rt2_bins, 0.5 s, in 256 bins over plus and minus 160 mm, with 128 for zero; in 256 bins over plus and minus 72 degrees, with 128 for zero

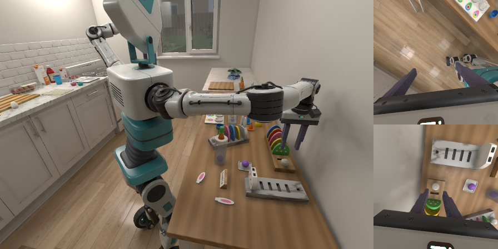R 484 -491 131, 0 0 -100, -69 72 0, 45. L 279 415 383, 0 0 -100, 0 -100 0, 128. Base. Camera -217 -755 591, 48 73 -48, 82 -57 -4

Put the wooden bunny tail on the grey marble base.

0 127 128 83 128 128 127 164 128 128 128 128 128 128 0 128 128 128
